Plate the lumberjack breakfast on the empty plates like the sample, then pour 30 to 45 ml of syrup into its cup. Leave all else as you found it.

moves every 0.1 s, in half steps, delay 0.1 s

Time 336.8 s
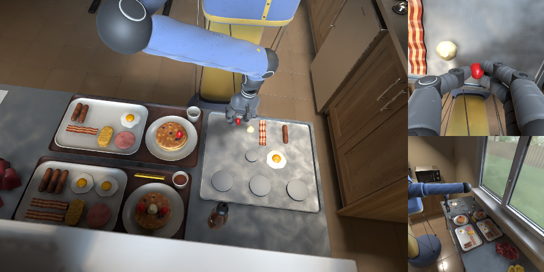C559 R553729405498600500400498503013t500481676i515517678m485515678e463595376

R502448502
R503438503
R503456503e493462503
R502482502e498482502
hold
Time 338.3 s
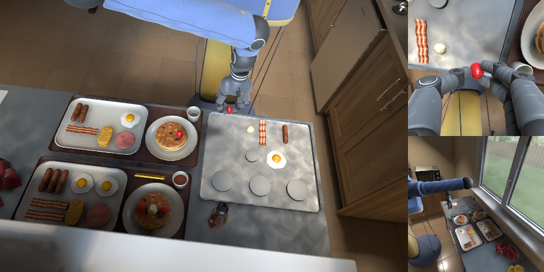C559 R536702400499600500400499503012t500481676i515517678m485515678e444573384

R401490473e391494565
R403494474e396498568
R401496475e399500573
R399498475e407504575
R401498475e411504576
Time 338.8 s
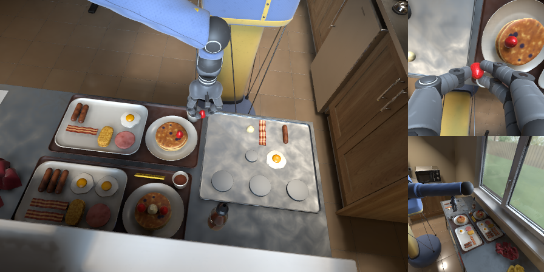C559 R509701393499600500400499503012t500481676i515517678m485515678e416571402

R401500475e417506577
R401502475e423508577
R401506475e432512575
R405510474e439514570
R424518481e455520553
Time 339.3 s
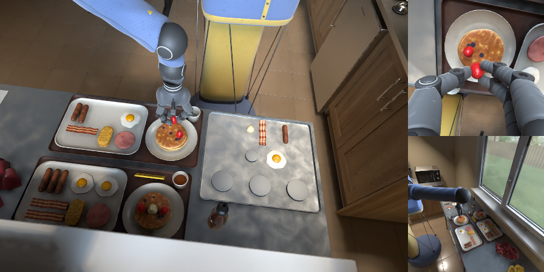C559 R483702386499600501400499503012t500481676i515517678m485515678e395572422

R448526486e470520534
R475536494e490522510
R492540498
R502542502
R502540502
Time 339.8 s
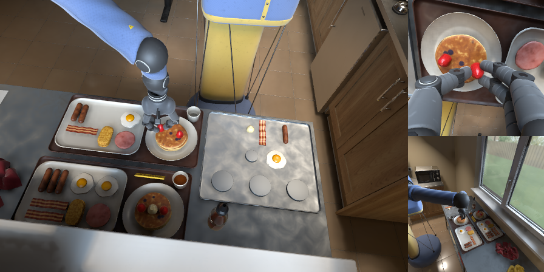C559 R473711383499600501400499503012t500481676i515517678m485515678e389577428

R502532502
R503522503
hold
R503500503
R502498502t500500499i500500499m500502500
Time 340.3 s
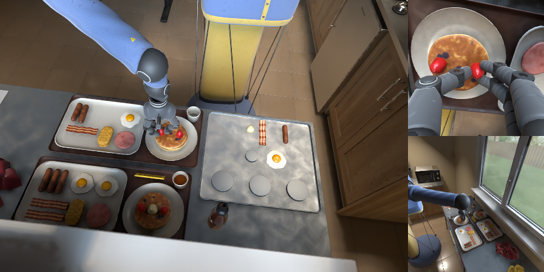C559 R473718383498600500400498503012t500481676i515517678m485515678e390581427

R502500502t500493500i500507500m500509500
Rt500489500i500512500m500514500
Rt500489501i500511500m500513501
Rt500494500
Ri500503500m500503500
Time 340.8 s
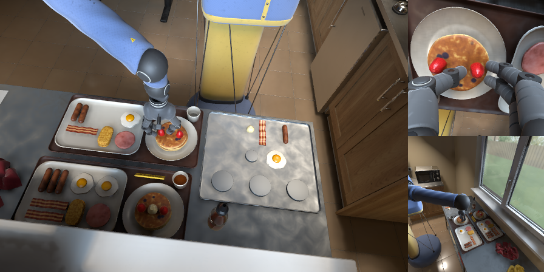C559 R473718383498600500400498503036t500470677i515528678m485528678e390582427

hold
R502486502
R502460502
R516438502e499468506
R550434505t500503500i500497500m500498500e519464480
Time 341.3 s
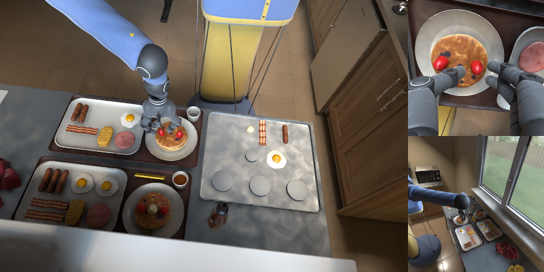C559 R473713383499600500400499503038t500469676i515530678m485529678e389580428

R583446507500502500500t500500501i500499500m500501500e542470452
R605464508t500502500i500498500m500498500e563480430
R613482510t500501500m500499500e573490422
R614492512502502500500t500502500e580498420
R612494511i500499500m500499500e583500423
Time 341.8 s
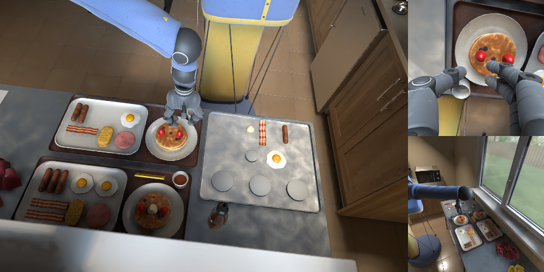C559 R496704385498600500400498504034t500471676i515528678m485528678e402572414

R616496512500502500500t500502500i500499500m500499500e587502424
R616496512498502498500t500501500i500499500e592504431
R616498512500502498500t500502500i500498500m500499500
R613496510500502498500t500499500i500499500
R615498510500502500500t500499500
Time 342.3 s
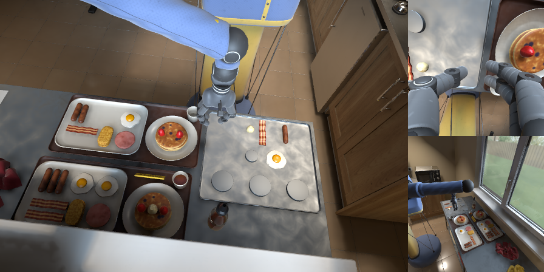C559 R526703387498600500400498506031t500474676i515526678m485527678e428572393

R615498510500504500500e607506447
R615498510e605504452
R614496512e606508459
R614498512498502498500e607512465
R614498512
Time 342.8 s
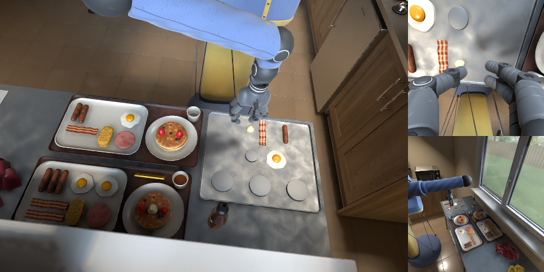C559 R556703390498600501400498508032t500472677i515526678m485527678e458573379

R615498510500502500500
R617500510500502500500
R614504512
R612508511498502498500e601516488
R608516511
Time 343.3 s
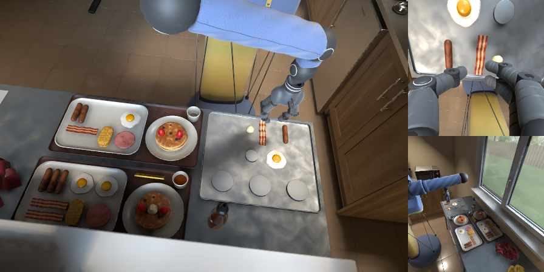C559 R586704392498600501401498510032t500472677i515526678m485527678e488577372

R594526509
R566536507500502500500
R536534504
R514518503
R503502503498500498500
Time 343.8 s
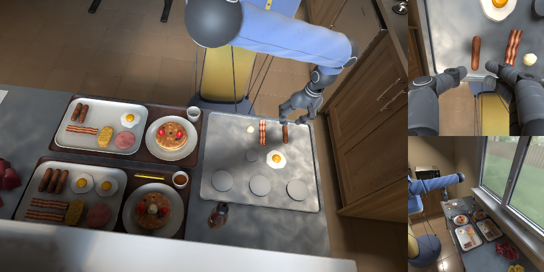C559 R604712394498600501401497512032t500472677i515526678m485527678e509583371

hold
R500498502
hold
hold
R500500502
hold
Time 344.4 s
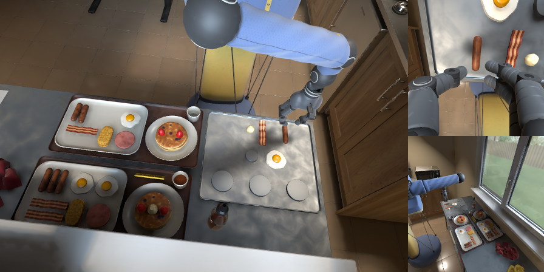C559 R604712394499600500401499512032t500472677i515526678m485527678e509584371

hold
hold
R500524490
R501550480
R500566482
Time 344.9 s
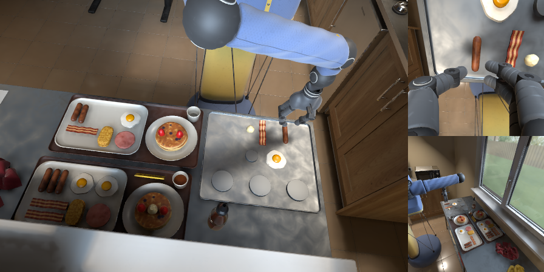C559 R603714393499600500401499512032t500472677i515526678m485527678e509585371

R501564488t500504500i500496500m500497500
R501554496t500505500m500490500
R500536500t500505500i500495500
R500518502t500505500i500495500m500496500
Rt500505500i500495500m500497500
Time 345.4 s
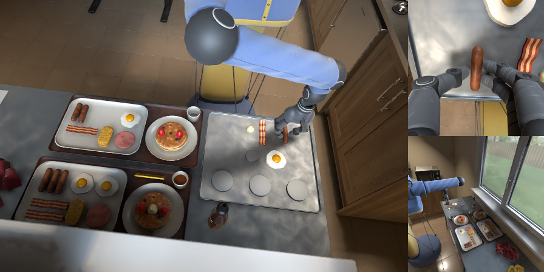C559 R603729389498600501401498512022t500477677i515522678m485519678e510596371

Rt500501500i500499500m500499500
R500504502t500504499i500498499m500496499
Rt500505499i500497499m500495499
R500500502t500505499
R500488502
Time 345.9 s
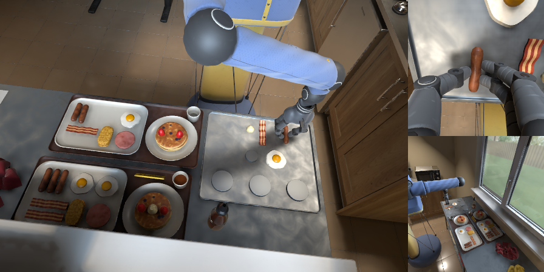C559 R603729389499600500401499512015t500480676i515518677m485516677e509596371

R502472502t500503499e504478499
R503448503t500503499i500497499m500498499e498462500
R503436503
R502456502
R502482502m500498500
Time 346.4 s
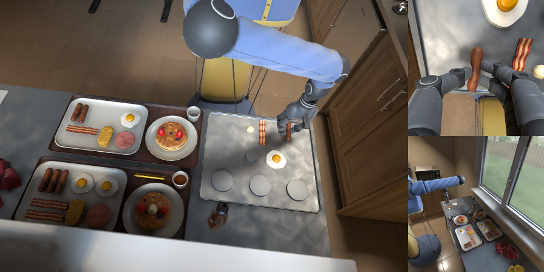C559 R603720390499600500401499512010t500483676i515516677m485514677e509590371

hold
hold
R502498500
Ri500498500
hold
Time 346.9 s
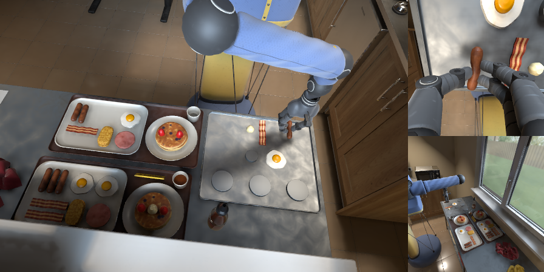C559 R603718390499600500401499512010t500483676i515516677m485514677e508588371

hold
R491468502500500502500
R474438504499500504500t500501500i500499500
R443432507501500504500m500499500
R417446512501500504500e433446505
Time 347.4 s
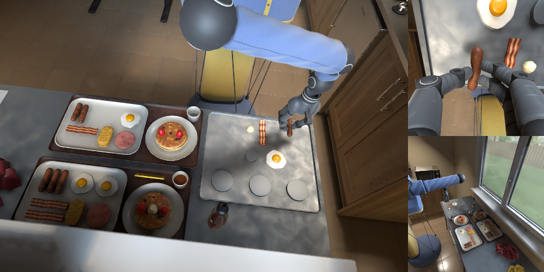C559 R600712390498600500401498512010t500483676i515516678m485514677e506583371

R399464510501500506500t500501500i500499500e436424510
R393476510503500507500e435432514
R391488512502500509500t500501500m500499500e421460513
R391494512502500509500t500501500i500499500e417482512
R391498512502500509500e417488514
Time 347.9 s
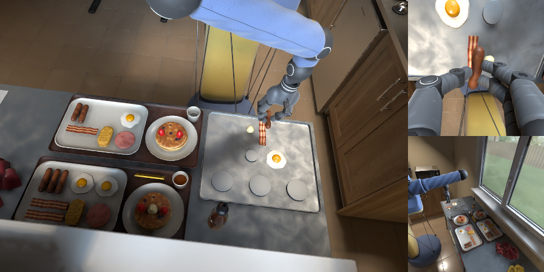C559 R575703392493600500401493512012t500482676i515517678m485514678e488568373

R391498512502500509500e414486517
R393498512502500509500e415490520
R393496512502500509500e419490522
R393498512500500508500e416490526
R393498512500500508500e415492530
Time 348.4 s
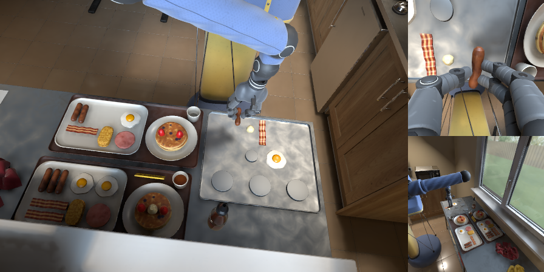C559 R545703395487599502402487512012t500481677i515517678m485514678e465564378

R393498512502500511500e415494530
R393498512502500511500e419494533
R393498512502500511500e418492536
R393496512500500508500e418492543
R393496512500500508500e415494546
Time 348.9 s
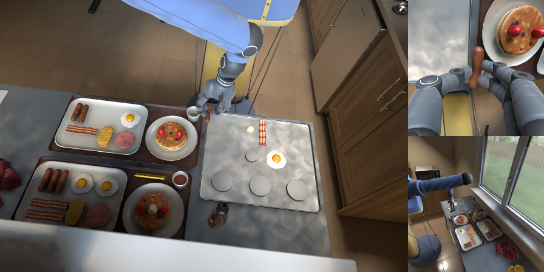C559 R516704398480598503403480511012t500481677i515517678m485514678e443562387

R392498514502500509500e417498549
R393498512502500511500e421498550
R393498512500500510500t500499500i500501500m500504500e422498554
R397498511500500510500e421500556
R435496508m500503500e450502538
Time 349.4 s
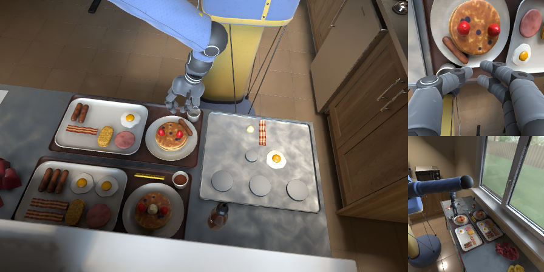C559 R486704400473596503404473511011t500482677i515516678m485514678e421560400

R479496503e485500513
hold
hold
hold
hold
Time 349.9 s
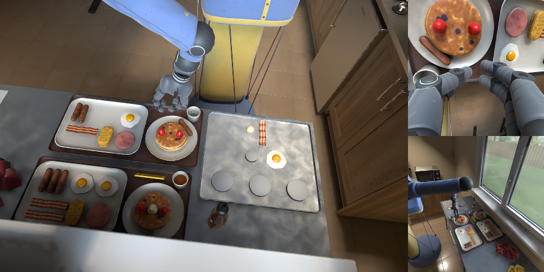C559 R478703401471596503405471511013t500481677i515517678m485517678e416560405

R516500502499512496500t500494500i500506500m500506500
R531502499497524493500t500486500i500514500m500515500
R538502496498532491500t500479500i500521500m500522500
R536502496496534489500t500475500i500523500m500524500
R533502497495536487500t500474500i500527500m500527500
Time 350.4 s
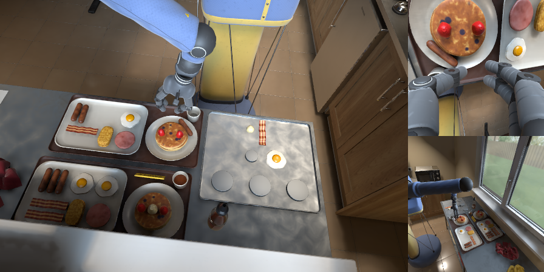C559 R483704401475597506407474525039t500468677i515529679m485530678e416562404

R531502499495538487500t500479500i500522500m500522500e473516520
R529504498494538488500
R529502498494538488500
R531502499492538488500
R531502499490538490500
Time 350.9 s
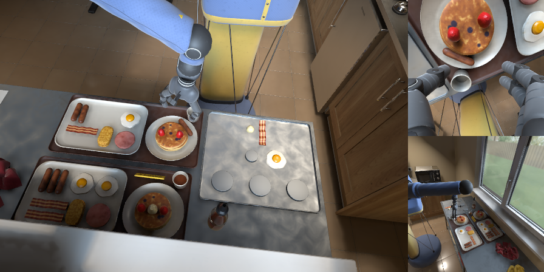C559 R491706400488599508418486556096t500440677i515558679m485558678e411566408

R535504500490536491500
R535502500492534492500e490514506
R533502499494528492500e495510503
R529502498493520494500
R518500500497512497500
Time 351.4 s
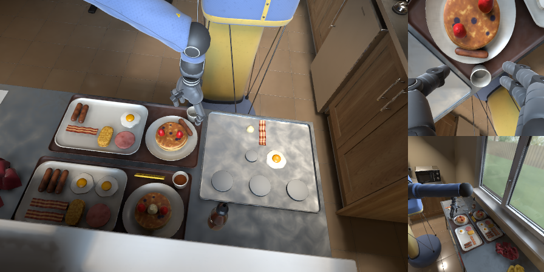C559 R499707399498600503440496580097t500440677i515558679m485559678e408569409

R508498502
hold
hold
hold
R494506492504500493500e460534532
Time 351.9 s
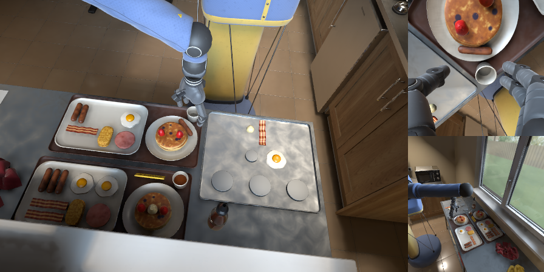C559 R501707399499600501444498583097t500440677i515558679m485559678e409570408

R483514484511500486500e430558556
R475522482517500479500e427562565
R480526481518500475500e439548560
R485530484516500475500e454538549
R491532488515500479500e468536534
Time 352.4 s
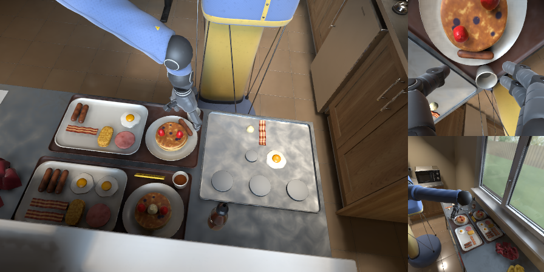C559 R497712395512599512443497582097t500440677i515558679m485559678e397580419

R495536493509500488500e482534516
R498540498e495530503
R500532500e498522500
R502526502e500518498
R502512502e498506500
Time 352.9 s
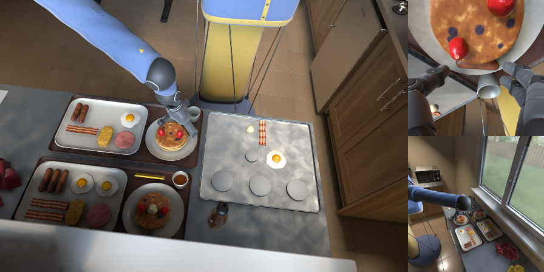C559 R496722393522596519443496582097t500440677i515558679m485559678e394588422

R501504504
R502498502
hold
hold
R502500502
R502502502
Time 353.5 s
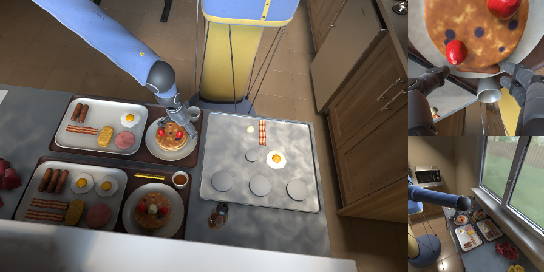C559 R496724393522596519443497582097t500440677i515558679m485559678e394589421

R502504502
R502496502
R502496502
hold
hold
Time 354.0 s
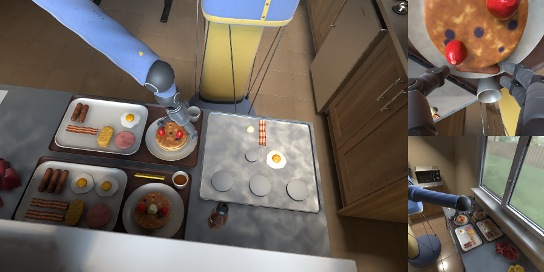C559 R496724393522596519443497582097t500439677i515558679m485559678e393589422

hold
hold
Rt500509500i500493500m500492500
Rt500502500i500500499m500499500
Rt500503500i500499500m500498500
Rt500502500i500499500m500499500
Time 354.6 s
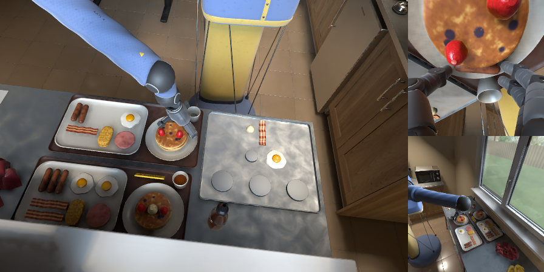C559 R496724393522596519443497582090t500444677i515556678m485555678e394589422

Rt500502500i500495500m500495500
Rt500503500
Rt500504500i500495500m500495500
Rt500504500i500495500m500496500
Rt500501500i500499500m500499500
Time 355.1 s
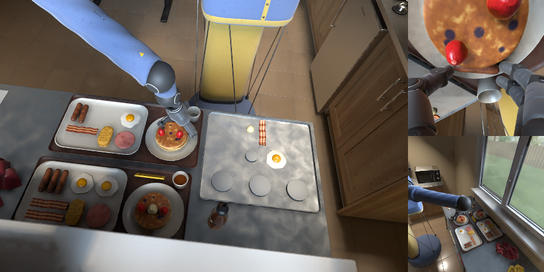C559 R496724393522596519443497582081t500448677i515551678m485551678e394589422

Rt500503500i500497500m500497500
hold
hold
R502500502t500503500i500497500m500498500
R502500502498500498500i500497500m500498500
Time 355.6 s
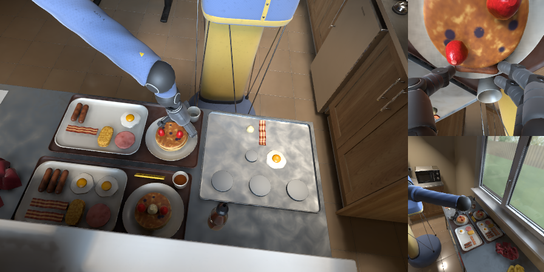C559 R496724393522596519443497582076t500450677i515549678m485547678e394589422

R502500502i500497500m500498500
hold
R502500502
R502500502498500500500
R501500504
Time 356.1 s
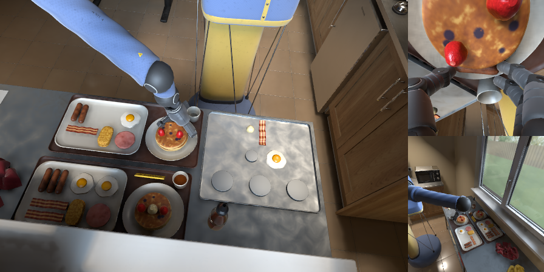C559 R496725393523596518443498582074t500451677i515548678m485546678e393589422

hold
Rt500501500
R502500502
hold
hold
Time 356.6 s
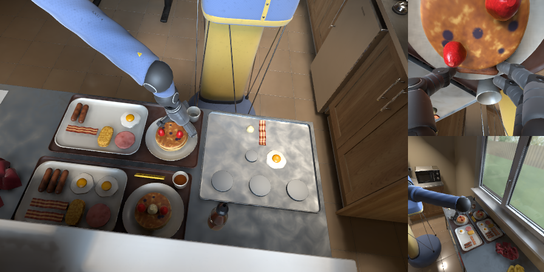C559 R495725394523596518443499582073t500451677i515548678m485545678e392590423

hold
hold
hold
hold
hold
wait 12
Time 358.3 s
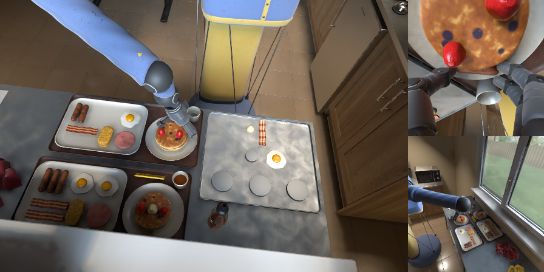C559 R495725394523596518443498582073t500451677i515548678m485545678e393590423

hold
hold
hold
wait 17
R503498503501500504500
R502496502504500509500t500500499i500499500m500501500
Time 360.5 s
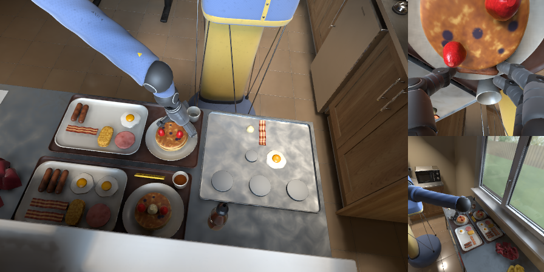C559 R495725394523596518443498582073t500451677i515548678m485545678e393590423

R501498504504500511500t500499500i500501500m500503500
R501500506502500511500t500498500i500502500m500505500
R498500510499500512500
R497500512497500512500t500499500
R500500510497498512500t500499500
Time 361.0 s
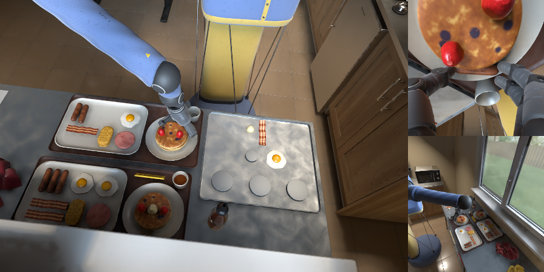C559 R495725394515597519444492582078t500449677i515549678m485549678e397588418

R500498510499498512500t500503500i500498500m500498500
R502498509499500512500
R503500507498500510500
Rt500503500i500497500m500498500
Rt500503500m500498500
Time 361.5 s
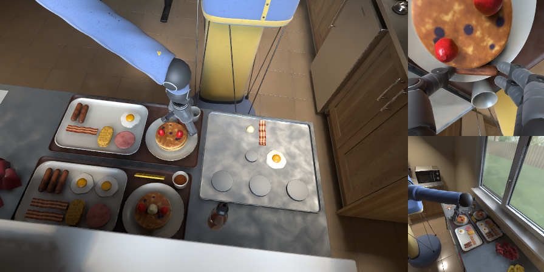C559 R494725396506598517444489582077t500450677i515548678m485548678e401587413

Rt500504500m500498500
Rm500498500
Ri500498500
hold
hold
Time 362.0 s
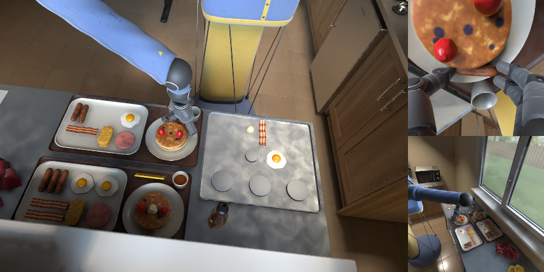C559 R494725396505598517444489582073t500451677i515547678m485546678e402587413

Rt500502500
Rt500501500
hold
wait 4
R503494503
R505488505
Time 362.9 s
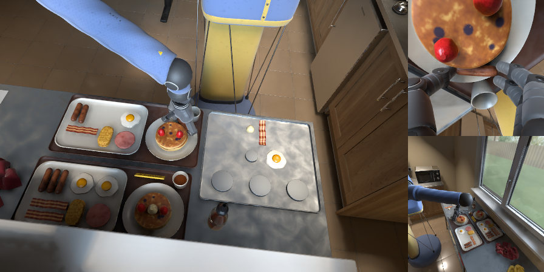C559 R494725396505598517444489582073t500451677i515547679m485546678e402587413

R507482506i500499500
R505478505
R505472503e495482505
R503468503e497478505
R504466501t500499500i500501500m500502500
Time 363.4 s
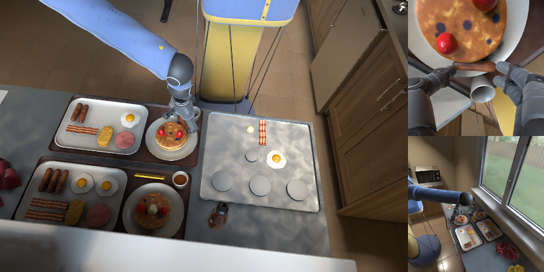C559 R495721397505598517444489582072t500452677i515546679m485546678e401584413

R502466500
R502478500
hold
hold
hold
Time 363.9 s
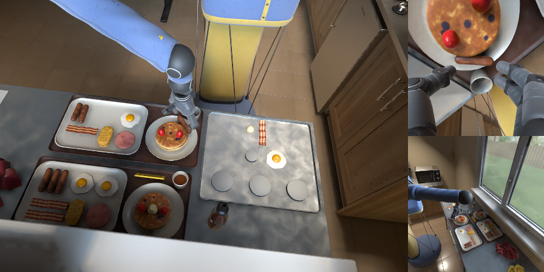C559 R495715397505598517444489582073t500451677i515547679m485547678e401581414

hold
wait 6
R502500502495498505500t500495500i500505500m500505500
R503502505488498509500t500490500i500511500m500510500
R505504505485498513500
R505508503487498513500m500506500
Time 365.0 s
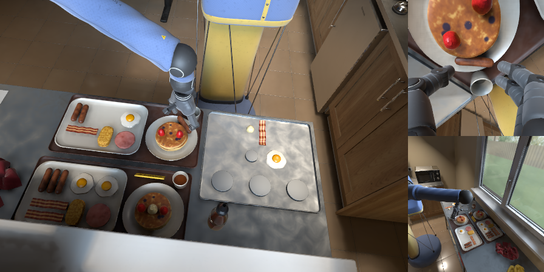C559 R495716397502599513444490582083t500447677i515551679m485551678e402580413

R503514503487496513500
R503518505487496511500
R501520504
R502522502497500503500
R502520502
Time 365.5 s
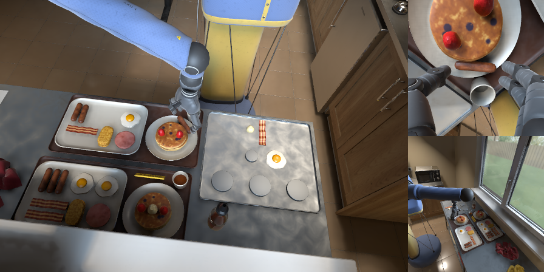C559 R495720397492600503443493582093t500442677i515557679m485557678e409582406

R502518502
R502512500
R502506500t500504500i500497500m500496500
R502502502t500505500i500496500m500495500
R501502504
